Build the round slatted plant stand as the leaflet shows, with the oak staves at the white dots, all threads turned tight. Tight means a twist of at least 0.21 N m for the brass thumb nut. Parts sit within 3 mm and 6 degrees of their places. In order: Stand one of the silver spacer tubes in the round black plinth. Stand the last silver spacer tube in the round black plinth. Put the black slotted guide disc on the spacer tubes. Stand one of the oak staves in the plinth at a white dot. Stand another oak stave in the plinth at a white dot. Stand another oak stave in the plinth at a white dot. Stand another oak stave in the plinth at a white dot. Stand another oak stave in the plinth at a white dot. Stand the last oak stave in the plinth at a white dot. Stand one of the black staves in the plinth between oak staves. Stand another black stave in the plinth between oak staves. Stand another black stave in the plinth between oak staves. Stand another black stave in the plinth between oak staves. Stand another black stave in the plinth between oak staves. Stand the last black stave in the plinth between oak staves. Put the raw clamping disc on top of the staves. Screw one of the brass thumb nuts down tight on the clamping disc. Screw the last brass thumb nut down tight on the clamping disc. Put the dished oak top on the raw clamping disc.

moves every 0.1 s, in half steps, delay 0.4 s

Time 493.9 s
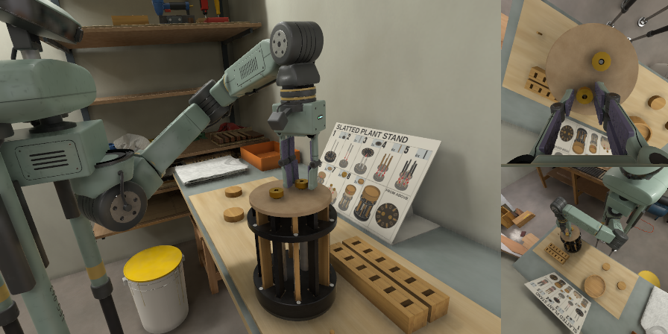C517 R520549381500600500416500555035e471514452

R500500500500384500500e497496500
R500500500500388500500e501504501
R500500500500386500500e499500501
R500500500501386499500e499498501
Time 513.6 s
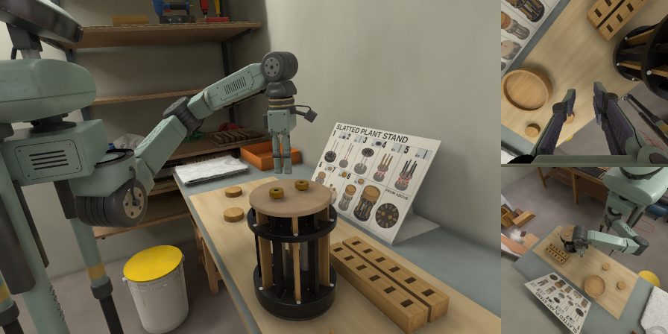C517 R518559430500600500466500406031e444525475

hold
hold
B499506500
B497515500
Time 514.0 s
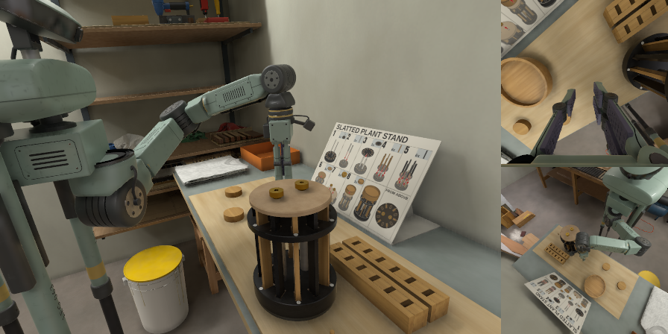C517 R517564434500600500477500403031e441527476

B495525500
B495531500
B495531499
B496524499
B497515500
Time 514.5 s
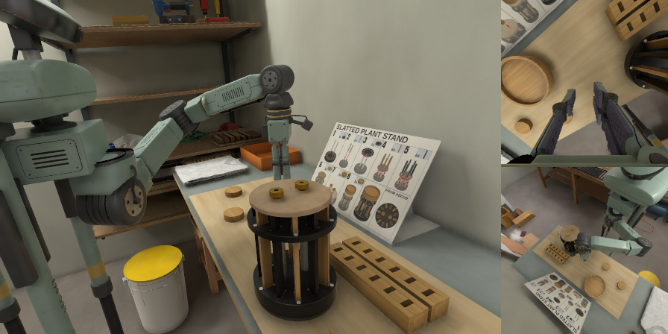C517 R516564437500600501477501403031e440527478

hold
hold
hold
hold
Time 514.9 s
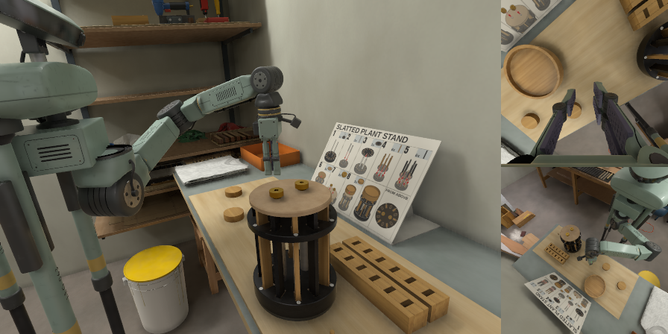C517 R511564448501600500477500403031e435527489

hold
hold
hold
R498508518500488500500
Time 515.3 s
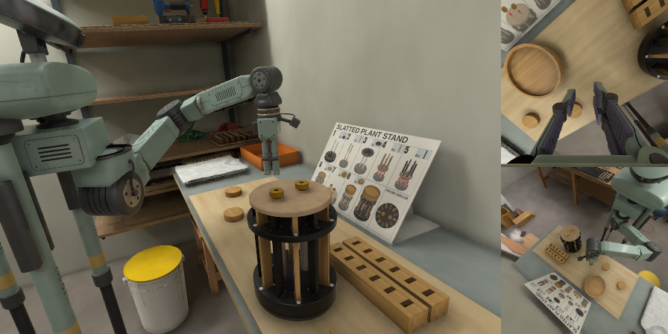C517 R511564448500600500477500403031e434527490

R498516540500476500500
R497526565500460500500
R496534582500450500500
R494540595500442500500
R495540599500440500500
